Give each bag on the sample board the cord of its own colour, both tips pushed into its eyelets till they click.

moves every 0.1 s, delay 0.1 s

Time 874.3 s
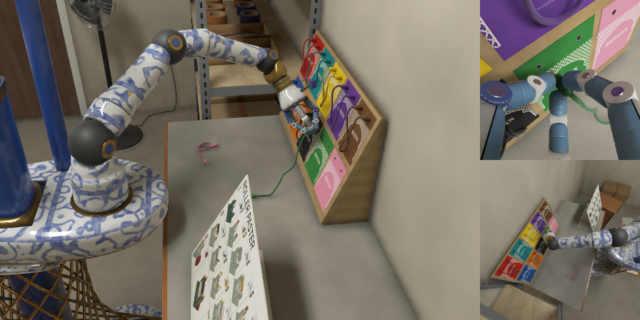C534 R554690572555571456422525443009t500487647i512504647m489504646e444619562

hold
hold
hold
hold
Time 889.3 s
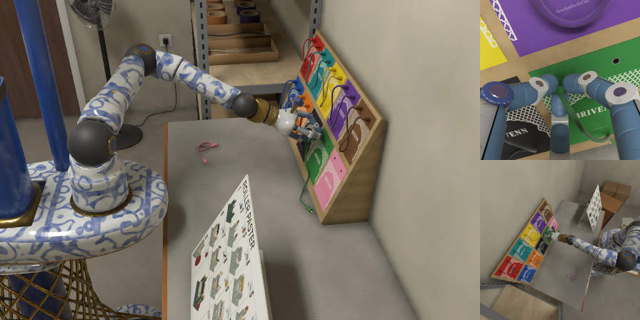C534 R559695571591542503472564429006t500489646i510506645m490505645e421636578

R493501497t500510494i489494493m513493492
R494501498t500512493i487493492m515492491
R494501498t500513492i486493491m516492490
R494501498500500500500t500513493
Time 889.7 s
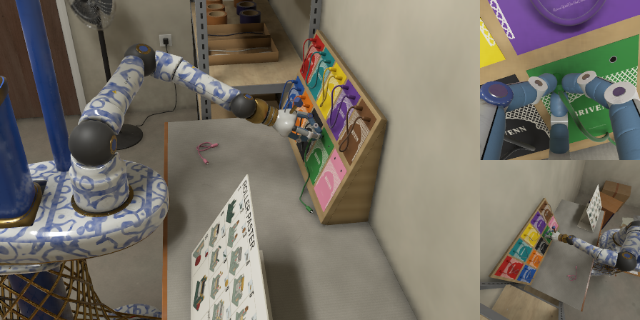C534 R558695571591542503473564428007t500488646i510505645m490505646e420636578

hold
hold
R495502497t500507497i493496496m508496496
R496502497t500500499i499500500m501500500
R495502497t500499500i501501500m499500500
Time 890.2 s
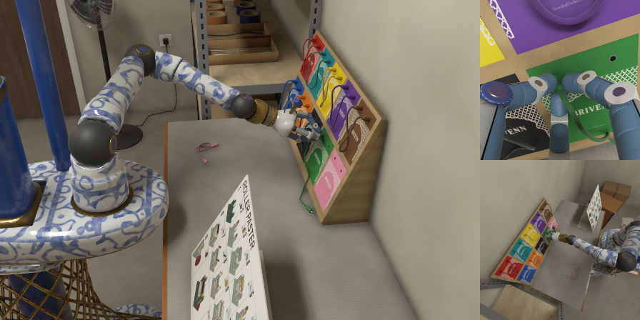C534 R558695571591542504473565429007t500488646i510505645m490505646e420636579

Rt500499500i501501500m499501500
R494500498t500499499i502501499m498501499
R492498499t500499499i503502500m497502500
R483494500t500498499m497502500
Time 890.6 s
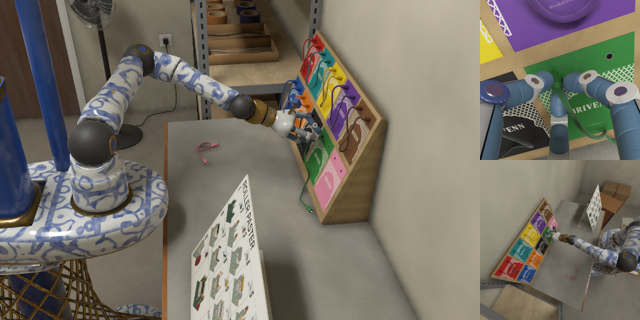C534 R557695570591542503473565429012t500484647i511506645m488506646e419636579

R474489501502501501500
R469486500512509505500i502501501m498502500
R469487497523517510500t500499501i502502501
R477494492526521514500i502502501
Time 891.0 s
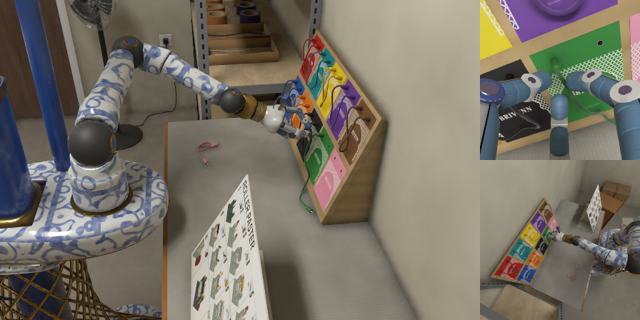C534 R548691570589545502466569436017t500482646i514508646m485508646e411627577

R486504486524523515500m499501501
R493511480520525514500
R497516475516525513500i501500500
R500520473514525512500
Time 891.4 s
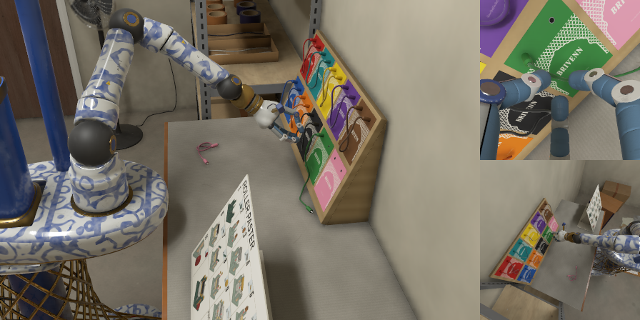C534 R541692563577563492437575480021t500482647i516509646m484509647e418605564

R502521472512525512500t500499500e559508481
R502521472510526510500e556516486
R501522473509526509500e554522489
R501522472507525507500
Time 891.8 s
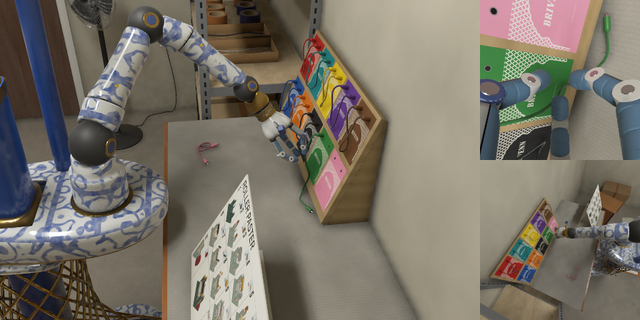C534 R542701551559578478426563522022t500481647i516509646m484509647e432603557

R502523473506525506500
R503524478505527506500
R503527484504528506500
R503525490503520504500
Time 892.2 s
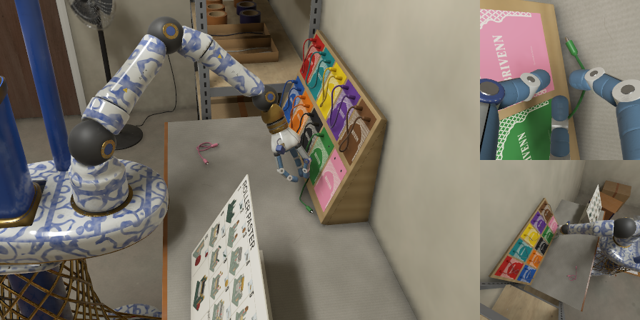C534 R544712539539586466436552557022t500481647i516509646m484509647e445610555

R501519494502511501500
R499510497501505500500
hold
hold
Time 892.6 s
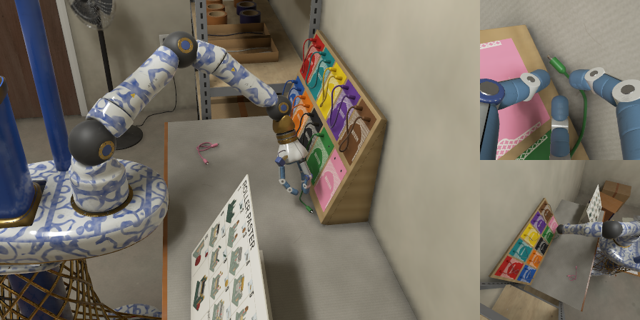C534 R545721536528588462448547571022t500481647i516509646m484509647e452618555

hold
hold
R499499499
R500498499
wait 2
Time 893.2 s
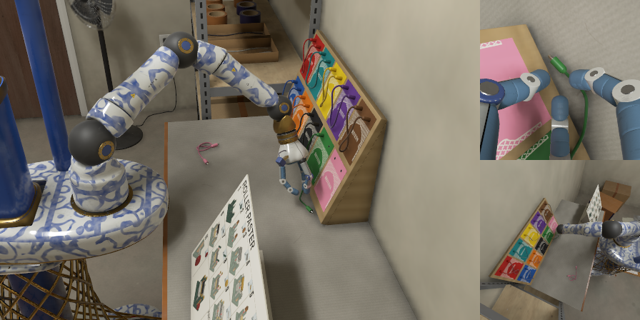C534 R545720536528588462448547571022t500481647i516509646m484509647e452618555

hold
R503510496495499496500
R507521492490499492500
R507525492488499491500e513561516
R506522492490499492500e513559511
